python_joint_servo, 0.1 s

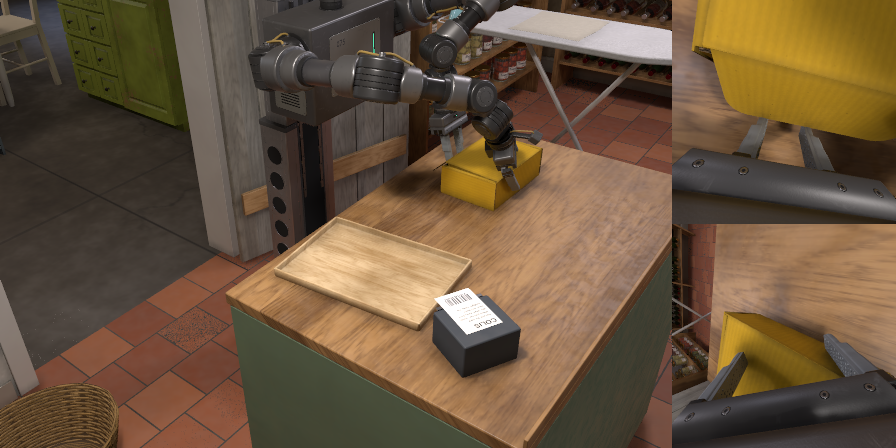R joints 101 10 -114 78 -35 22 -39, 617 33 70, 5 56 -83, 49 -74 -47, 107. L joints 114 1 -119 128 -62 -9 31, 420 69 37, 26 0 -97, -1 -100 -1, 44. Torso joints 684. Base. Camera 1315 -1429 920, -56 63 -54, 76 65 -4
right.servo_j([1.767, 0.182, -1.996, 1.355, -0.609, 0.388, -0.677])
right.gripper.move(0.107)
left.servo_j([1.989, 0.022, -2.069, 2.233, -1.082, -0.163, 0.549])
left.gripper.move(0.044)
torso.move(0.684)
base.move(0.000, 0.000, 0.000)

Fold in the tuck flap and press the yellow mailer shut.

right.servo_j([1.799, 0.180, -1.988, 1.371, -0.631, 0.391, -0.658])
right.gripper.move(0.106)
left.servo_j([2.057, 0.032, -2.058, 2.237, -1.079, -0.149, 0.545])
torso.move(0.685)
